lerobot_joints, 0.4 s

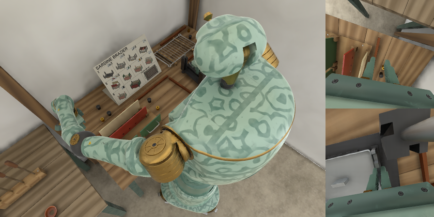R joints 36 50 -60 57 89 -71 -150, 412 -475 872, -1 0 -100, 12 99 0, 8. L joints 64 30 -72 43 98 -90 -46, 563 342 994, 0 0 -100, 100 10 0, 25. Torso joints 523. Base. Camera -97 340 1912, 39 -35 -85, -71 -70 -4
{"right_j1.pos": 36.5, "right_j2.pos": 49.9, "right_j3.pos": -60.0, "right_j4.pos": 57.4, "right_j5.pos": 89.1, "right_j6.pos": -71.2, "right_j7.pos": -149.6, "right_grip.pos": 7, "left_j1.pos": 64.1, "left_j2.pos": 29.8, "left_j3.pos": -71.7, "left_j4.pos": 43.0, "left_j5.pos": 97.6, "left_j6.pos": -90.1, "left_j7.pos": -45.9, "left_grip.pos": 23, "t1.pos": 522.8, "forward.pos": 0.0, "left.pos": 0.0, "turn_left.pos": 0.0}

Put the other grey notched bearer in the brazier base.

{"right_j1.pos": 36.4, "right_j2.pos": 50.0, "right_j3.pos": -60.1, "right_j4.pos": 57.6, "right_j5.pos": 89.0, "right_j6.pos": -71.2, "right_j7.pos": -149.5, "right_grip.pos": 20, "left_j1.pos": 64.1, "left_j2.pos": 29.8, "left_j3.pos": -71.7, "left_j4.pos": 43.1, "left_j5.pos": 97.6, "left_j6.pos": -90.1, "left_j7.pos": -45.9, "left_grip.pos": 23, "t1.pos": 522.8, "forward.pos": -0.1, "left.pos": 0.1, "turn_left.pos": 0.0}
